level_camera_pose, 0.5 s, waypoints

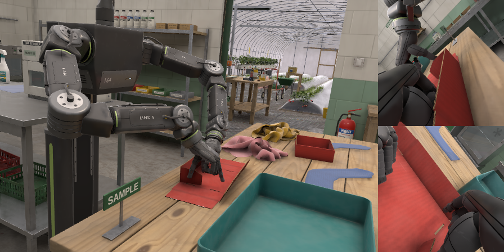R 80 360 865, 0 100 0, 100 0 -8, 61, tips 12 -11 103, 12 88 104, 5 37 63, -8 34 56, -18 33 50. L 80 384 987, -9 91 -41, 21 42 89, 0, tips 18 -37 68, 15 -41 105, 5 -36 62, -8 -34 56, -19 -32 50. Base. Camera 394, 2 23 97, 100 -8 0
R520590466500600500600500492061t500500500i500500500m500500500r500500500l500500500 L520596497491591459521542589000t500500500i500500500m500500500r500500500l500500500 B500500500

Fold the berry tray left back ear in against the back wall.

R521590478501600500600499492060t501501500 L520598497491591460521541589000i501504498r500500501
